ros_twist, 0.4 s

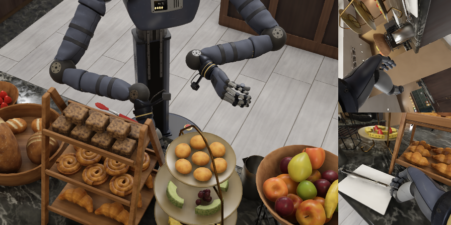R 597 -157 72, 26 42 -87, 86 -50 1, 4, tips 15 36 122, 23 55 124, 6 55 123, -10 42 56, -22 41 51. L 534 156 204, 45 87 -20, -89 45 -7, 66, tips 15 -6 125, 21 -87 126, 4 -88 125, -12 -88 122, -27 -89 109. Camera 1524 -438 1249, -67 22 -71, 30 95 1

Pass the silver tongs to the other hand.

right_twist: {linear: {x: 0.000, y: 0.000, z: 0.000}, angular: {x: 0.00, y: 0.00, z: 0.00}}
right_gripper: {position: 0.000}
right_thumb: {thumb_x: 0.000, thumb_y: 0.006, thumb_z: 0.000}
right_index: {index_x: -0.001, index_y: -0.008, index_z: -0.001}
right_middle: {middle_x: 0.000, middle_y: -0.009, middle_z: -0.003}
right_ring: {ring_x: 0.000, ring_y: 0.000, ring_z: 0.000}
right_little: {little_x: 0.000, little_y: 0.000, little_z: 0.000}
left_twist: {linear: {x: -0.008, y: -0.071, z: 0.000}, angular: {x: 0.53, y: -0.15, z: -0.13}}
left_gripper: {position: 0.066}
left_thumb: {thumb_x: 0.000, thumb_y: 0.000, thumb_z: 0.000}
left_index: {index_x: 0.000, index_y: 0.000, index_z: 0.000}
left_middle: {middle_x: 0.000, middle_y: 0.000, middle_z: 0.000}
left_ring: {ring_x: 0.000, ring_y: 0.000, ring_z: 0.000}
left_little: {little_x: 0.000, little_y: 0.000, little_z: 0.000}
